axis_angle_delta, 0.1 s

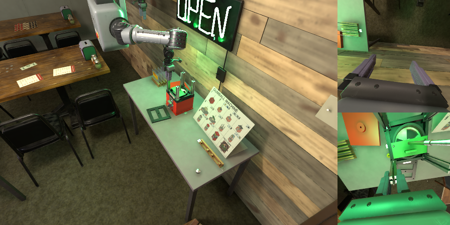R 327 -248 1000, 0 0 -100, 9 -100 0, 19. L 395 506 1212, 0 0 -100, 0 100 0, 94. Base. Camera -184 -1399 1854, 29 66 -70, 91 -41 0

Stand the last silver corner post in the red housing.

right position: 0.0 0.0 -0.5; gripper: 0.0
left position: 0.0 0.0 0.0
base: 0.0 0.0 0.0
